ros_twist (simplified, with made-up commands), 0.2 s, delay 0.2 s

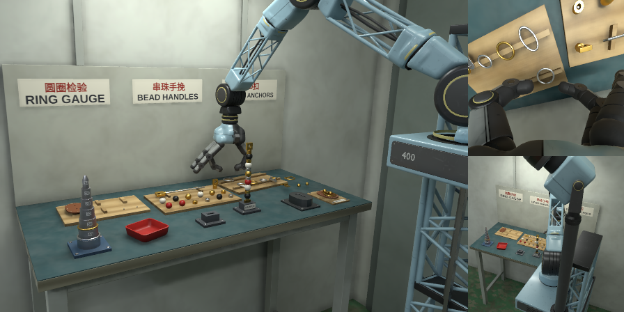R 299 -718 875, 1 1 -100, 97 -25 1, 44, tips 0 -34 158, 30 124 157, 0 33 161, -30 125 157. Base. Camera 975 553 1257, -47 -86 -22, -88 48 3

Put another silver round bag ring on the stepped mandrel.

twist: {linear: {x: -0.002, y: -0.001, z: -0.049}, angular: {x: 0.00, y: 0.00, z: 0.00}}
gripper: {position: 0.043}
thumb: {thumb_x: 0.000, thumb_y: 0.000, thumb_z: 0.000}
index: {index_x: 0.000, index_y: 0.000, index_z: 0.000}
middle: {middle_x: 0.000, middle_y: 0.000, middle_z: 0.000}
ring: {ring_x: 0.000, ring_y: 0.000, ring_z: 0.000}
cmd_vel: {linear: {x: 0.000, y: 0.000}, angular: {z: 0.00}}
